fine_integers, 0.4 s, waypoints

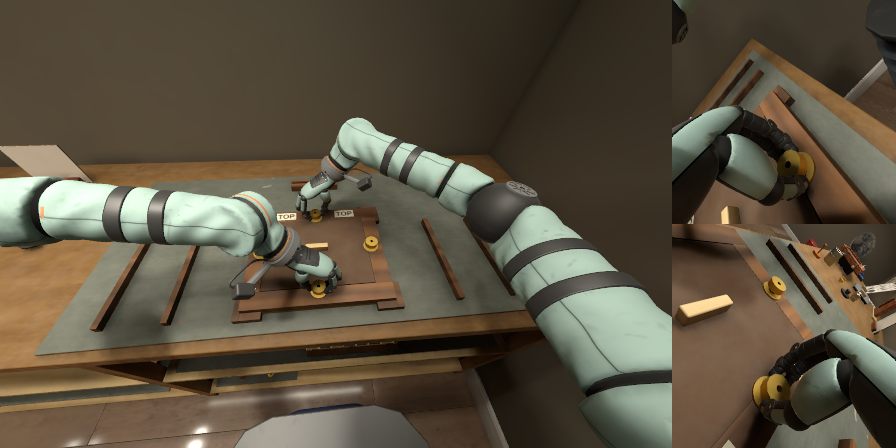R 583 0 52, 0 0 -100, -16 99 0, 19, tips 12 22 104, 21 54 105, 5 54 105. L 384 -1 52, 0 0 -100, 4 100 0, 20, tips 13 -22 104, 20 -55 105, 5 -55 105. Base. Camera 184 -8 460, 66 -8 -75, -9 -100 2
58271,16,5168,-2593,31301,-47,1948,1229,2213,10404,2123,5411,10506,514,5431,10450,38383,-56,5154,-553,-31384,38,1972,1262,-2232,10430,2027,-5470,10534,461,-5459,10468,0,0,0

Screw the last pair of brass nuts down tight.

58267,-94,5209,5406,30937,-120,305,1635,4888,9334,1804,3877,9971,452,4207,9911,38402,-50,5213,-549,-31389,33,486,1564,-4550,9630,1832,-4081,10137,450,-4528,10078,6,-9,-3
